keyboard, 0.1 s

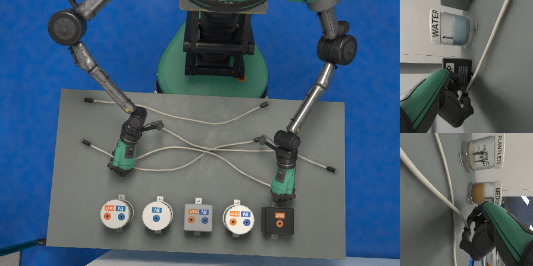R -263 1450 117, -65 75 -16, 19 -4 -98, 3, tips 16 33 108, 19 57 109, 6 45 62, -10 42 56, -22 42 51. L 322 1449 16, 52 74 -43, 56 8 82, 1, tips 18 -35 105, 18 -58 108, 6 -45 62, -10 -43 56, -22 -42 51. Base. Camera 1474, 2 99 15, 100 -2 0

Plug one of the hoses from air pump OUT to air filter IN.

R> d2 r8 s1 k1 e2 l3 x3 thumb -1 -4 3 index -1 3 3 L> r7 k1 q3 j3 x1 thumb 0 1 1 index 0 -1 1 ring 0 -1 -1
